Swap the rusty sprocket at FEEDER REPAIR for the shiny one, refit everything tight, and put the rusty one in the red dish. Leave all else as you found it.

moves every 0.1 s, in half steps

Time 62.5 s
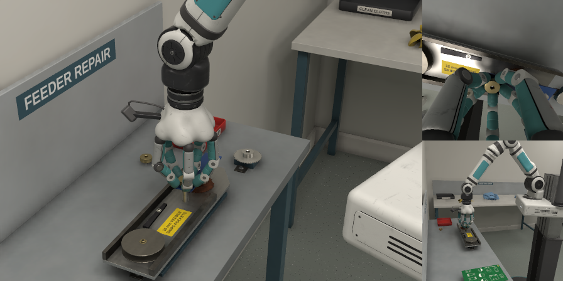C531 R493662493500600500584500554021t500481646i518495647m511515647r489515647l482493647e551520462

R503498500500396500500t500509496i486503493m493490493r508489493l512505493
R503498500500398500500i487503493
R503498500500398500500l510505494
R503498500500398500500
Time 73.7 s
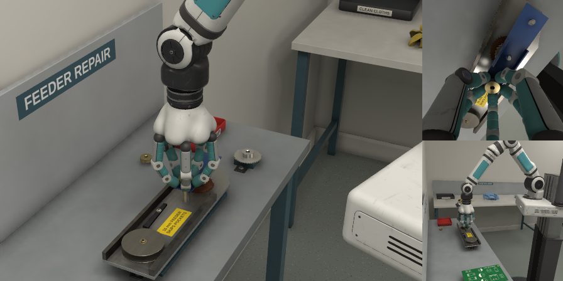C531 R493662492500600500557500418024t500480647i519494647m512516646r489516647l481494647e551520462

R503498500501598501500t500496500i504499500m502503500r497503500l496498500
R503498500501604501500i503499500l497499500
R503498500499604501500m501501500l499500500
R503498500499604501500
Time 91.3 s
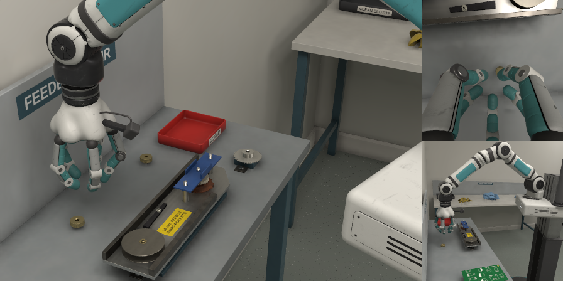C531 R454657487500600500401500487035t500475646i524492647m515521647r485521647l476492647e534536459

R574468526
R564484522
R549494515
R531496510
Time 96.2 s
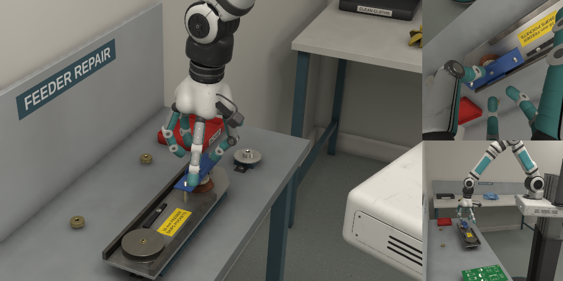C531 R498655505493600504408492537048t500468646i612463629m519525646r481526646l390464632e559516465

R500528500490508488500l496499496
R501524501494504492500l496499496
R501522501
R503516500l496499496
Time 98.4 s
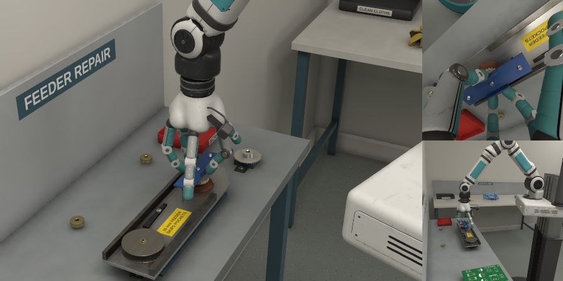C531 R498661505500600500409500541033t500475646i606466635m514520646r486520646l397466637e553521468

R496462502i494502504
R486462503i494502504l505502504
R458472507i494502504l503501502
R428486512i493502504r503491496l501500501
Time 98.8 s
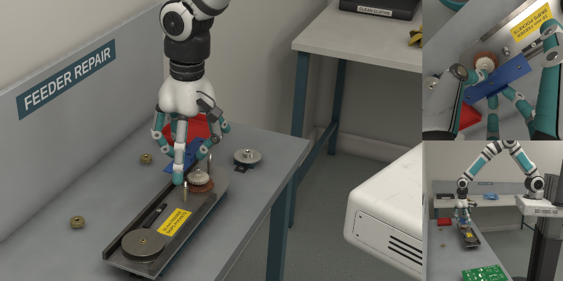C531 R491655506500600500409500541033t500475646i599468640m514520646r486520646l401468641e554520467

R406502516i493502504m496491496
R399514518i493502504
R406534516
R418552514i496502502
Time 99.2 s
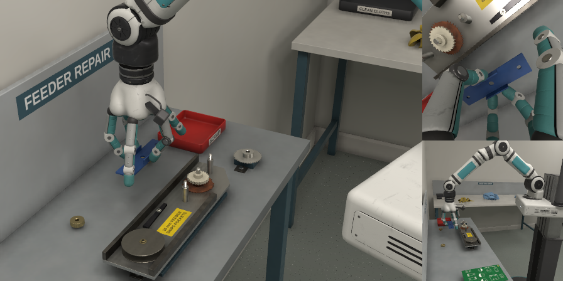C531 R469661509501600500409501541033t500475646i591470644m514520646r486519646l400467640e541533470

R442566509
R465570505
R484560502
R497546500
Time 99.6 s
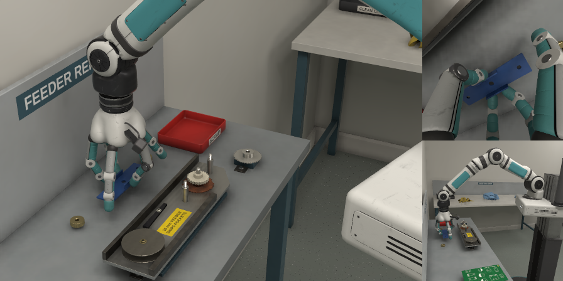C531 R462675510501600500409501541033t500475646i589471645m514520646r486519646l400467640e533547473

R501534501
R503526500
R503512500
Rm497491496
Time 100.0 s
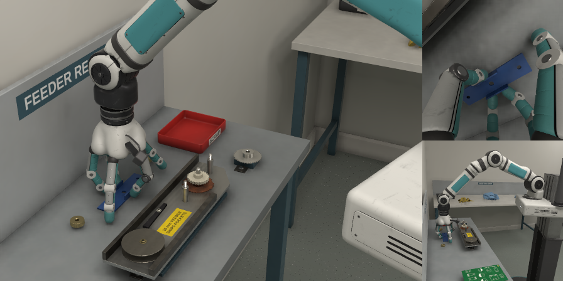C531 R462680510500600500409500541033t500475646i589471645m514520646r486519646l400467640e531551473

R503498500
hold
Rt500510496m498492497r502492497
R503496500499502501500t500504498m499497499r501497499
Rt500500499m500501500r500501500
R503498500500502500500t500499500
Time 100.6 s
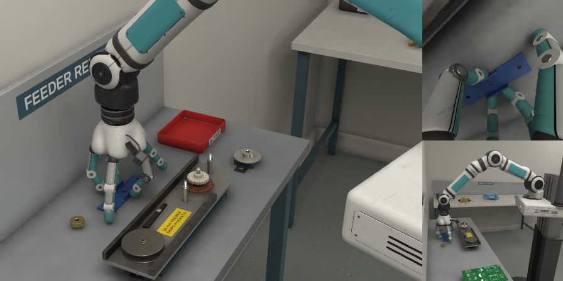C531 R462680510500600499409500542034t500473646i589471645m514520646r486520646l400467640e531550474

R503498500m501501500r499501500
Rt500499500
Rt500498500m502502500r498502500
R503486500t500496500m502503500r497503500
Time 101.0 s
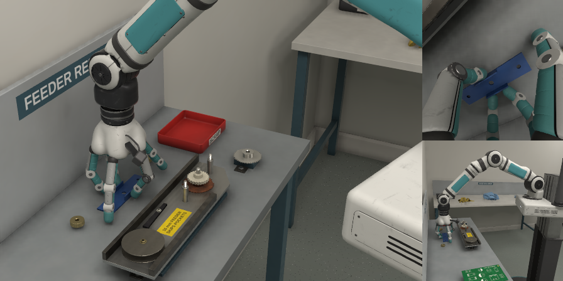C531 R462680510500600500409500542038t500472646i589471645m515522646r485521646l400467640e531551473

R503472500500498500500i503499499m503503500r497503500l498500499
R504456501501498501500t500498500i511496494m503503500r498503500l493498495
R508448500503500506500i513495492r498502500
R520434497505500510500i513496492
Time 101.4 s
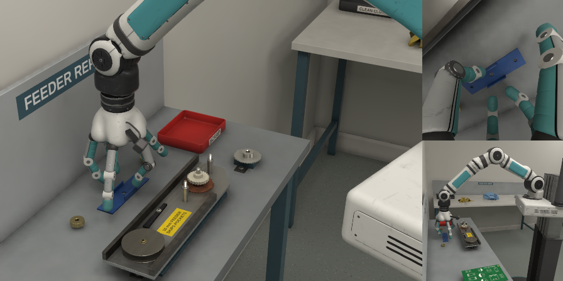C531 R462672510498600501409498541046t500468646i598468640m518525646r482525646l396466637e534544472

R537426493506500511500i512496491l496499497
R556426490507502512500i509497493l496499497
R575436488507502512500i507497494l496499497
R586448484509502514500i505498496l496499496
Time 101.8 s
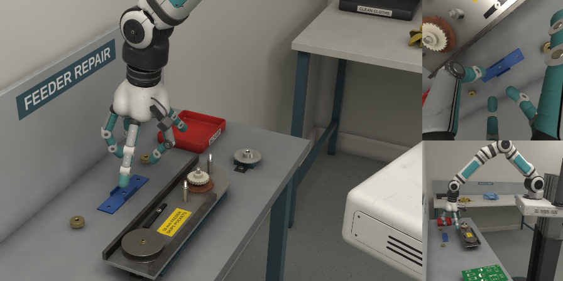C531 R473657508489599506410487542047t500468646i610464632m518525646r481525646l392465634e547526467

R591458484509502514500l496498496
R591468484509502514500l496498496
R589476484509502514500
R577482485510502512500
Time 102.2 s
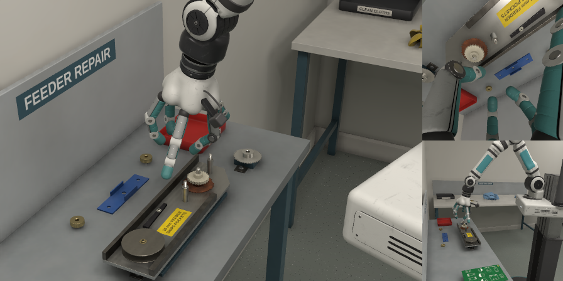C531 R492649505477596514413474542047t500468646i613463629m518525646r481525646l388463630e563512461

R563488488509502511500l499500499
R546492491509500511500
R532494495509500511500
R520496497
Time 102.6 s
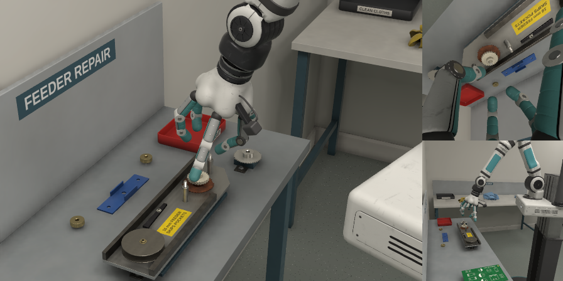C531 R502647503469593521416463540047t500468646i613463629m518525646r481525646l387463629e572507457

hold
hold
R494506503491502489500t500501500
R489514506484502476500t500502500m499499500r501499500
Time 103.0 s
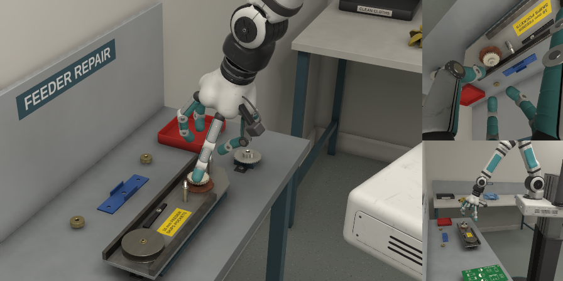C531 R502648503472594519415466541047t500469646i613463629m518525646r481525646l387463629e571508457

R483524509481502471500t500506498i498501502m497496499r503496499l503501503
R480534509479502470500t500501500i500501500m500499500r501500500l499500500
R486544506479502472500t500499501
R494548503482502475500t500497501i501500499r499501501l499500499
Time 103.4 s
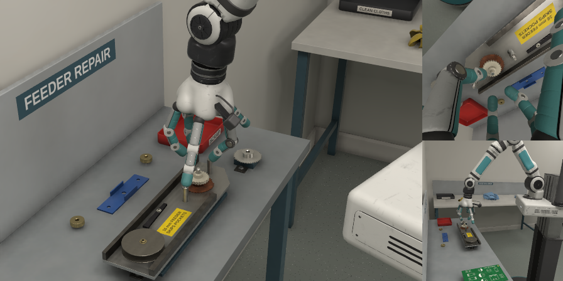C531 R499656504494600504411492546043t500471646i612464630m518524646r483524646l387464629e559516465

R500548500i501499499
R500548500497500497500
R503538500l498499497
R503526500
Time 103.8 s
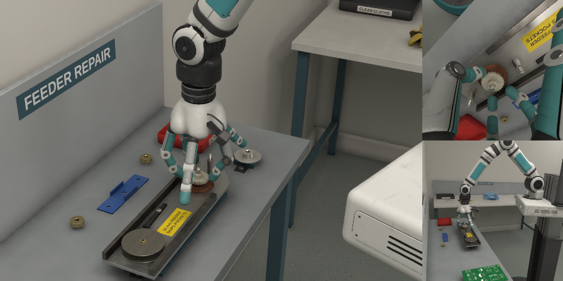C531 R498666504500600500411500546045t500469646i613463629m518524646r482525647l390464631e551523469

R503512500
Rl498499498
hold
R503498500
Rt500501500m499500501r502498500l497499497
Rt500505500m497497501r504496500l497499497
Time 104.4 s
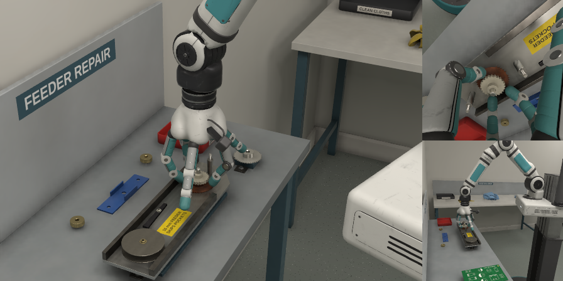C531 R498668504500600500411500546045t500470646i613463629m518524646r482524647l390464632e551524470

Rr504496500
Rt500505500m497495500r503495500
Rt500505500m496495499r503495499
Rt500505500m496495499r503495499
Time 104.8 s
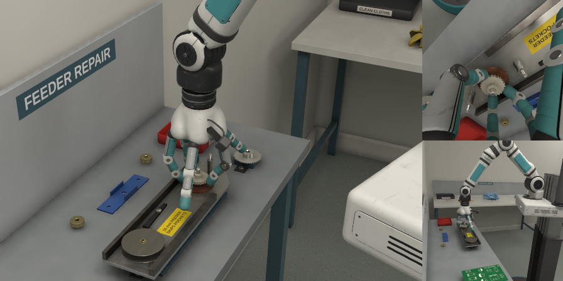C531 R498668504500600500411500546034t500475647i613463629m515521647r486520647l390464632e551524470

Rt500502499m498498499r502498499
Rt500505497i498501502m497496498r503496498l498500498
Rt500508495i495502505m496494496r505494496l502501502
Ri494502506l505502504
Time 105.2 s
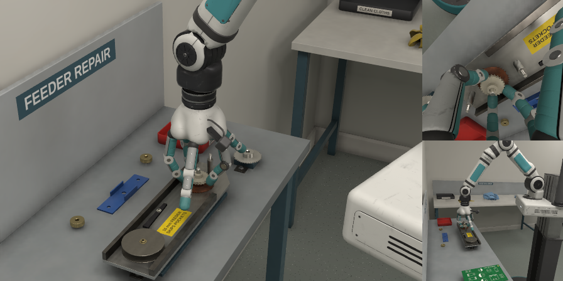C531 R498668504500600500411500546032t500475646i611464631m514520647r486519647l391465633e551524470

R503496500i494502505l506502505
R503486500t500507497i492502506r504494497l506502504
R503474500i494502505l506502504
R503464500
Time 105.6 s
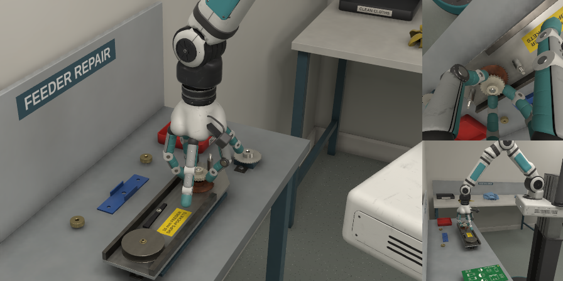C531 R498665504500600500411500546032t500476646i600467640m515519646r486519647l399467639e552523469

R503462500l506502504
R503462500l506502504
R501462496
R491466475
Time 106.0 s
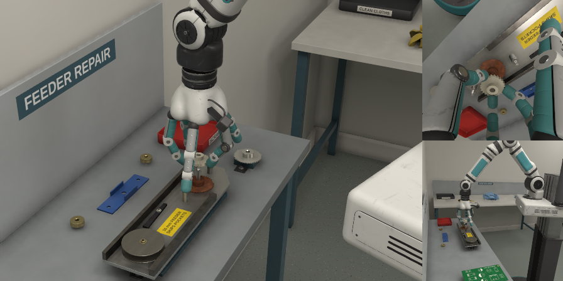C531 R498657504499600500411499546032t500476646i600467640m515519646r486519647l405469643e556519466

R480476454
R477496448
R482516455
R492524473
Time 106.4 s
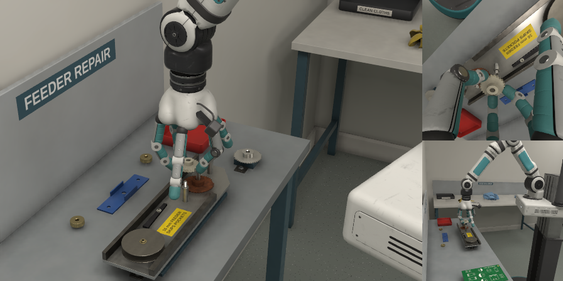C531 R494656494500600500411500546032t500476646i600467640m515519646r486519647l406470643e554518462

R500522489
R503512497
hold
hold
Ri499500501m495496498
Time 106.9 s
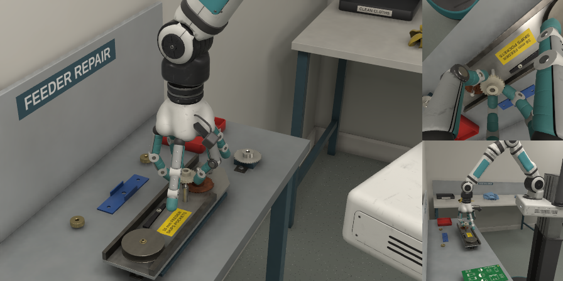C531 R493660493500600500411500546032t500476646i600467640m515519646r486519647l406470643e552519462

R503500500
R501502501
R501506501
R503508500
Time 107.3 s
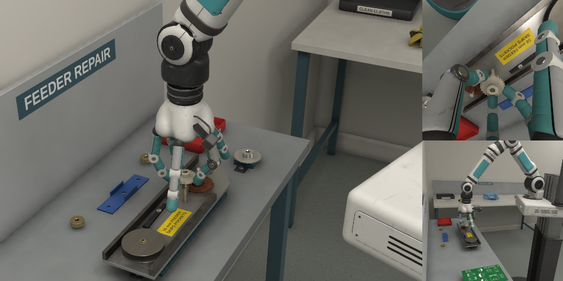C531 R493661493500600500411500546032t500476646i598468641m514520647r486519647l406470643e552520462

R503510500
R503508500
R503508500
R503510500
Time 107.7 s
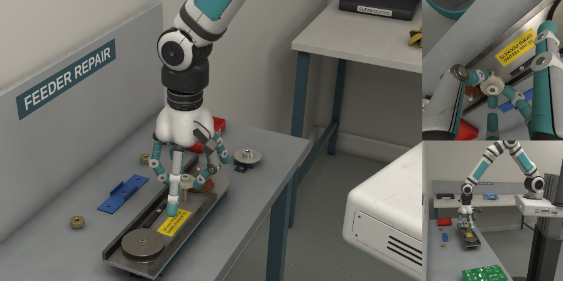C531 R493663493500600500411500546032t500476646i598468641m514520647r486519647l406470643e550521463

R503510500
R503506500
hold
hold
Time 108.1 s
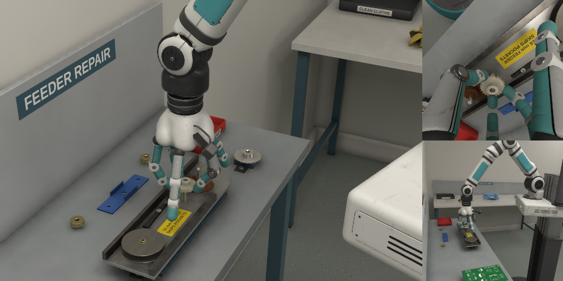C531 R493665493500600500411500546032t500476646i598468641m514520647r486519647l406470643e550522463

Rt500505498m497496498r502496498
R503500500499502499500t500502499i501500500m499499499r501499499
Rt500499500m500501500r500501500
Rm500501500
Rt500499500m501501500r499501500
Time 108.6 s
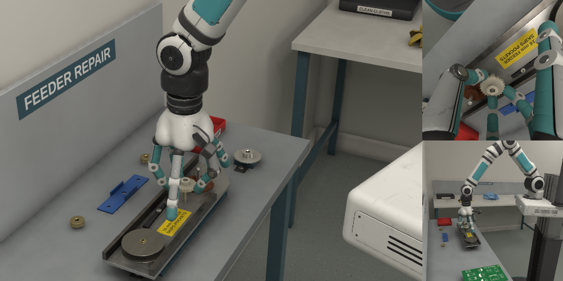C531 R493665493500600499412501547035t500474646i598468641m515521647r486520647l406470643e549522463

R503496500t500499500i499500501m501501500
R503484503501498501500t500496500m502503500r498503500
R506472508t500496500i499500501m502503500r498503500
R515472522i506498496m502503500r497504500l492497495
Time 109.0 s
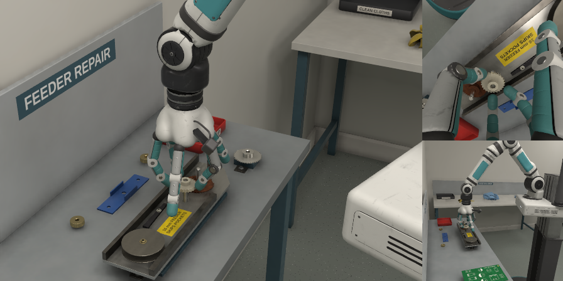C531 R493662493500600500411500546040t500471646i598468641m516523647r484522647l406470643e551520463

R522478537l489496493
R524492547i511497491m501501500l490497493
R524504544i508498494l494498495
R517514529i506498495l496499497
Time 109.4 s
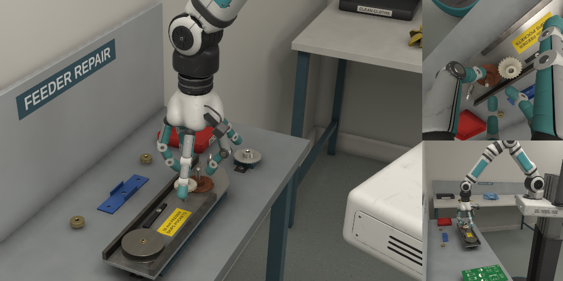C531 R498660502500600500411500546045t500470646i604466637m518525647r482525647l397467638e554520467

R509516514i505498496l495498496
R504510504l490497491
Ri504499497l493497493
Ri504499496l496499497
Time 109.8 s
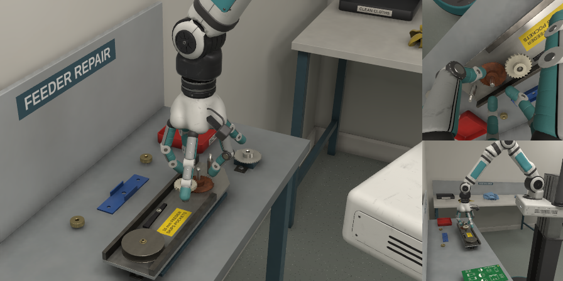C531 R498663504500600500411500546045t500470646i609465633m518525647r482525647l391465633e553521468

Ri504499496l496499496
R503500500t500501500m499498500r501498500l496499496
R503508500t500505500m497496500r503496500
R503516500m497496500r503496500
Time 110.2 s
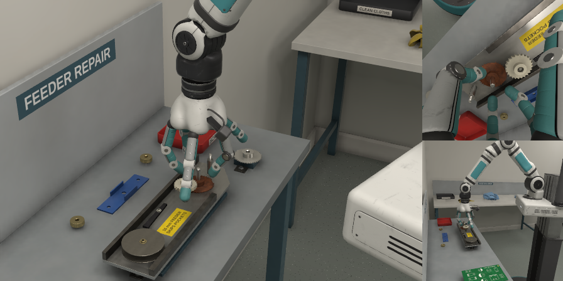C531 R498663504500600500411500546042t500471646i609465633m517523647r483524647l388464630e553522469

R503522500t500505500m497496500r503496500
R503522500500498500500t500502499m498497499r502498499l500500501
R503518500t500505498i501499499m496495498r503495498l504501504
R503514500t500501500i504499496m499499500r501499500l501500500
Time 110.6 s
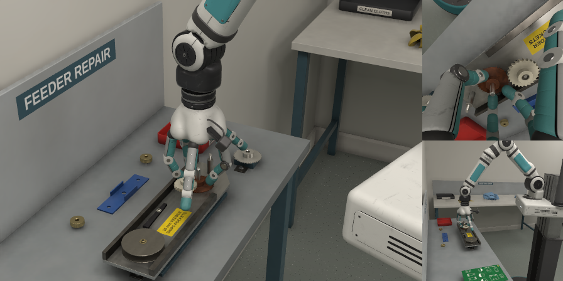C531 R498668504500600500411500545031t500476646i609465633m514519646r486520646l387464629e550524470

Rt500503499i503499497m498498499r502498499l501500501
Rt500505498i499500500m497496498r503496498l502501502
Rt500498501i504499496m501502501r499501501l496499496
Rt500497502i504499496l497499497
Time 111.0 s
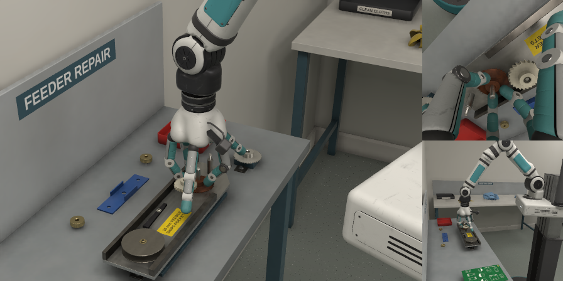C531 R498669504500600500411500545024t500480644i606465635m511516645r488517645l391465632e550525470

Rt500497502i506498494m501501501r499502501
Rt500503501m498497501r502497501
Rt500505500
Rt500505500m497496500r503496500
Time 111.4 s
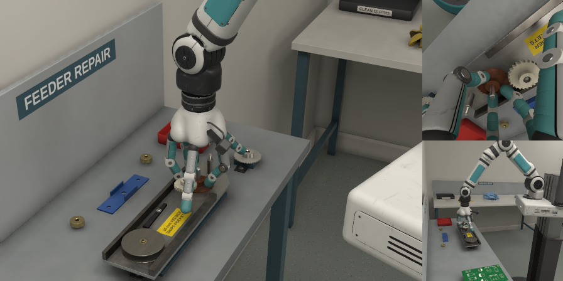C531 R498669504500600500411500545025t500480647i608465634m512516647r488517647l390464632e550525470

Rt500505500m497495500r503495500
Rt500500499m498497500r503495500
Rt500502499m499498499r501498499
Rt500506497i503499497m497496497r503497497l499500499
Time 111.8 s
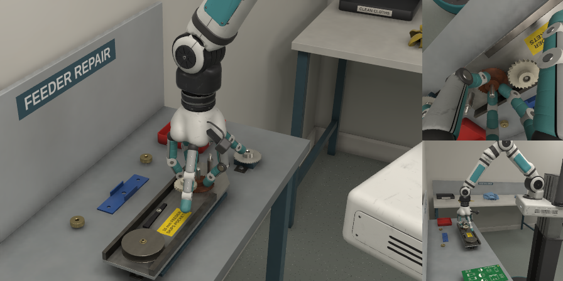C531 R498669504500600500411500545021t500480647i608465634m511514648r489514648l390464632e550525470

Rt500510495i499500500m495494495r504495495l503501502
Rt500510495i496501503r505494496l506502505
R503498500i495501504l506502505
R504486501t500507497i497501502m496495497r504495497l504501503
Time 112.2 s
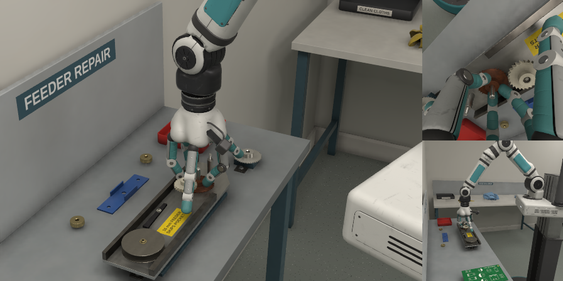C531 R498669504500600500411500545019t500482646i602467638m510514646r490514647l397467638e550525470

R504472501t500505497m497496497r503496497
R503462500i499500500
R503460500i497501502m496496497l501500501
R503460500i495502503l502501501
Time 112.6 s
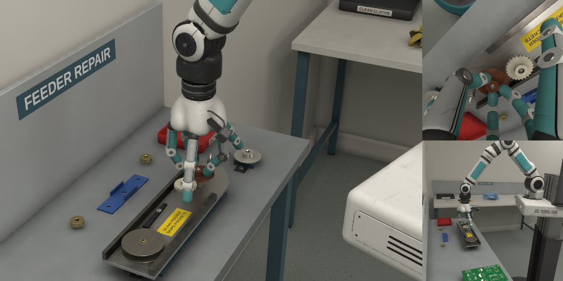C531 R498663504500600500411500545020t500482646i600467639m511514646r490515646l399467639e553521468

R503460503500498500500i495502503l501500501
R501460520500484500500
R500462541500466500500t500507497i496501502m496495497r504494497
R498472569500458500500t500508497i496501502m495494497
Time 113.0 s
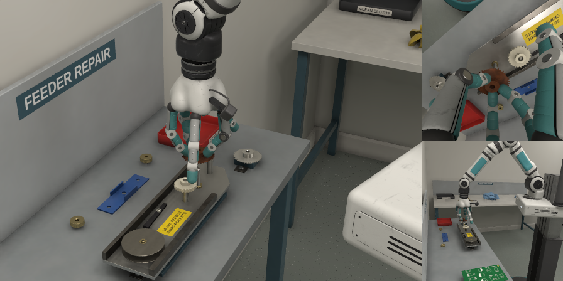C531 R498654509500600500406500534020t500482646i595469642m510514646r490515646l402468641e557519468

R496480592500456500500i496501502
R496488603500452500500t500508496i496501502l499500499
R495492605500450500500i497501501m495494496r505493496
R496496603500448500500
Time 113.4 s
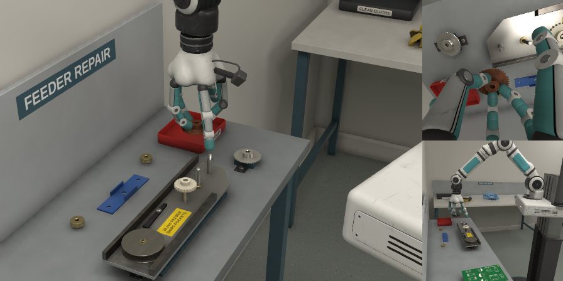C531 R496652530500600499400500498019t500483646i590470645m510514647r489515646l403468642e556525477

R496500603500446500500
R496506603501446501500
R495514602501446501500
R496526595501446501500
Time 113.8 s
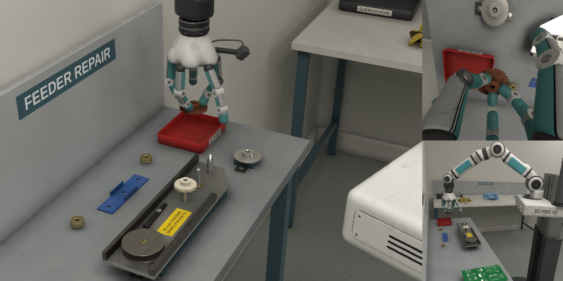C531 R495653553500600499409500459019t500482646i589471645m510514646r489514646l405469643e553537489

R496538584501448501500
R498544561501452501500
R501546537501454501500
R501538517501456501500
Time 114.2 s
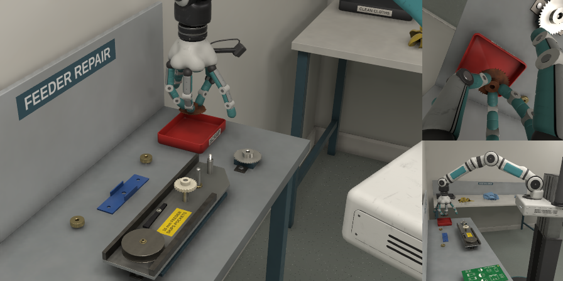C531 R493663567500600499430499428019t500482646i589471645m510514646r489514646l405469643e551551498

R500528506501462501500
R500514500503476500500
hold
R503496497
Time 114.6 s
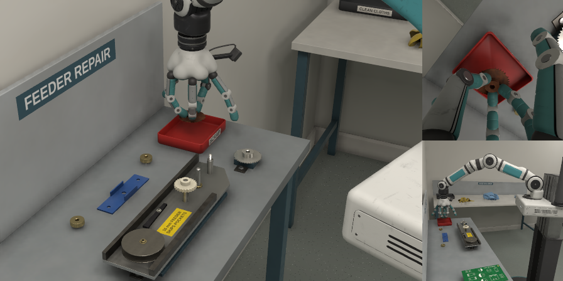C531 R493667568500600500445500416019t500482646i589471645m510514646r489514646l405469643e550554499

hold
R503500500
R503514500
R503528497
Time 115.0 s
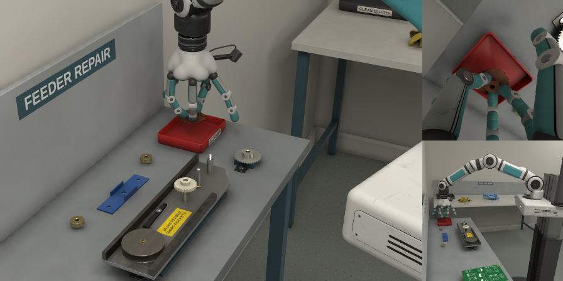C531 R493668568500600500445500416019t500482646i589471645m510514646r489514646l405469643e550555499

R503538497
R501540499
R503532500
R503520500
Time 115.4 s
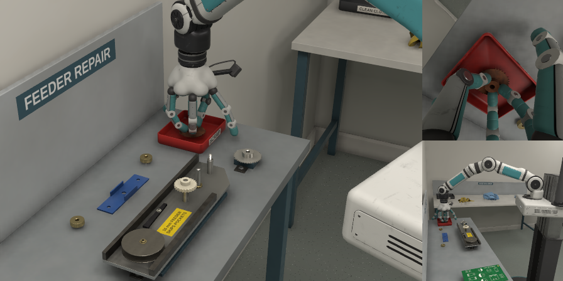C531 R493677568500600500445500416019t500482646i589471645m510514646r489514646l405469643e549560501

R503508500
R501502499
R501498499
hold
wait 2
